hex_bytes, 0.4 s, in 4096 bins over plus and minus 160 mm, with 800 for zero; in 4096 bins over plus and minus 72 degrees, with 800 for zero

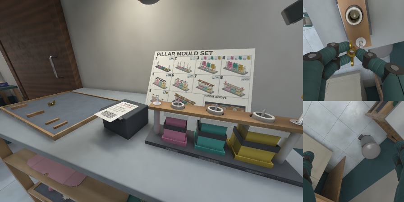R 400 -95 -138, 0 100 0, -42 0 91, 126, tips 0 -75 146, 12 74 147, -12 74 147. L 273 50 151, -1 100 -1, 60 1 80, 6, tips 0 12 145, 12 -12 147, -12 -11 146. Base. Head 40 22. Camera 221, 0 37 93, 100 0 0

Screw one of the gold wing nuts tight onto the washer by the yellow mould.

80080080080080080000080080080080080080080080080073F8548818048047CEFFF800800800800800800800800800800800800800800
